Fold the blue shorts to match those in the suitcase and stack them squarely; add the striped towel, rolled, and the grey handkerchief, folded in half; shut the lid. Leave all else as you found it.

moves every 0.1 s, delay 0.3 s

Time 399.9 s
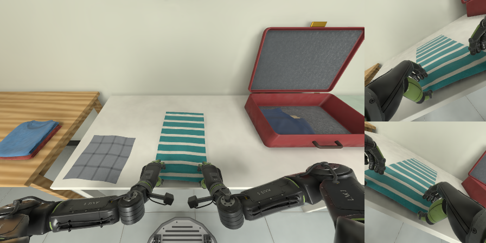C546 R523650306481594528501471596036t515523624i521573625m504574625r487575622l472577609e606595281 L479649308519594527499528404037t515478624i521426625m504425625r488425622l473424609e394607260 E500546

R500503504494500500500t500502500i500498500m500499500r500495500l500495500 L500502504494500500500t501486497i500508499m500505499r500505500l500504500
R500501503497500500500t501515496i500492498m500497499r500495500l500495500 L500500503497501500500t500499500i500501500m500501500r500505500l500505500
R500500502501500500500t502528491i499485496m500494498 L500499502502501500500t501490497i500507498m500505499r500504500e499497503
R500500501504500500500t503531487i499483494m500491497r500497500l501498500 L500500501504500500500t502479492i500513496m500508498r500504500l500504500
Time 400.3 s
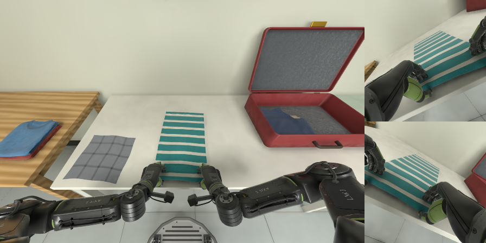C546 R523653307481596522501478598031t515524624i521570625m504570625r487571622l472572609e606594281 L479653309519596521500521402029t515474624i521430625m504428625r488430622l473428609e394607262 E500546

R500500501504500500500t502521491i500487496m500492498r500497500l501497500 L500500502504500500500t503471487i499517494m500510497
R500499501505500500500t502516493m500494499r500496500l500496500 L500500501504500500500t502479491i499512496m500508498r500503500l500503500
R500499502505500500500t502517492i500486496m500495499r500496500l500496500 L500500501505500500500t502483492i500512496m500505499r500503500l500503500
R500500502506500500500t502518491i499485495m500494499r500496500l500496500 L500499502507500500500t502483492i500514496m500504500r500503500l500504500
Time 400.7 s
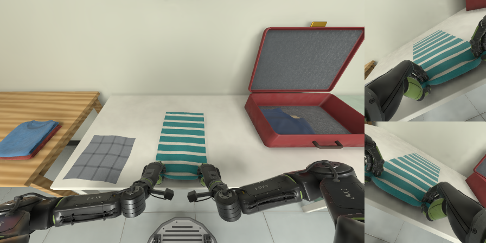C546 R523653308481595523501476597002t517545618i520560623m504564623r487565622l472568609e606595281 L479653310519596523499523403004t517457619i521440623m504436623r488435622l472433609e394606262 E500546

R500500501507500500500t502519491i498484495m501494499r500497500l500496500 L500499502507500500500t502482491i500516495m501505499r500503500l500504500
R500500501507500500500i498483494m501493498r500497500e497503500 L500499501506499500500t502481491m501506499r500503500l500503500
R501499502505500500500t502520490i499482494r500497500l500497500 L500499501505499500500t502480490i499517494m500506498r500503500l500503500
R501499502t503521489i500481493m500493498r500497500 L500499502503500500500t502479489i499518494m500506498r500503500
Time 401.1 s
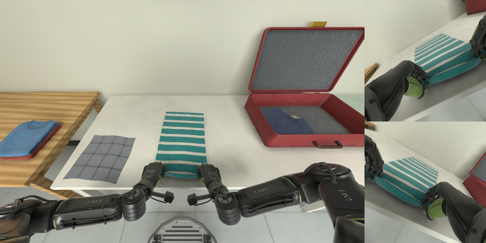C546 R523653309481593531501468595000t517545619i521560624m504561623r487560622l472562609e606597280 L479652312519593531499531405000t517455619i521440624m504441623r488439621l472438609e394608260 E500546

R501499502m500492498l500498500 Lt502478489m500507498r500503500l500503500
R500499501t503522488i500480492m500492497r500498500l500498500 L500499501t502478488i499519493
Rt503523488m500492497r500498500l500498500 Lt502477487i498520492m500507497r500502500l500502500
Ri498480492 Lt502476487m500507497r500502500l500502500
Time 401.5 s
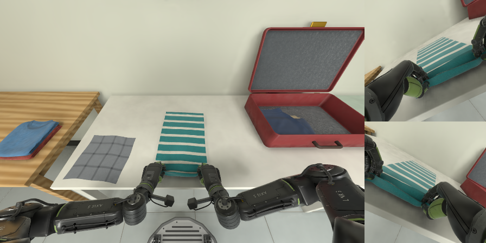C546 R523653310481591537501463593000t517545620i520560625m504560624r487557622l472559609e605597280 L479653312519591536499537407000t517455620i521440625m504442623r488443621l472441609e394608259 E500546

Rm501492497r500498500l500499500
Rt501524487i497479492m501492497l500499500 Lm501507497r500502500
Rl500499500 Li499521492
Ri499478491m501492496r500498500l500499500 Ll500501500
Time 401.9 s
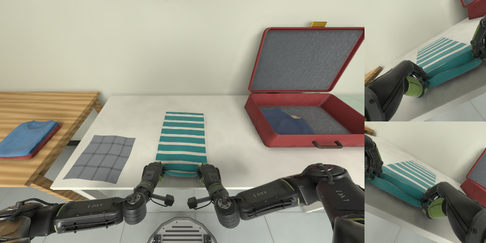C546 R523653310481591537501463593000t518545621i523560625m504558624r487555622l472557609e605597280 L479653313519591536499537407000t517455621i521440625m504443624r488445622l472444609e394608259 E500546

Rt502526486m501491496l500498500 Lt502475487m500508497
Lt500474486r500501500
Rm500491496 Lt500474486l500501500
Rr500498499 L500499500499500500500i493521491m501506497r500502500
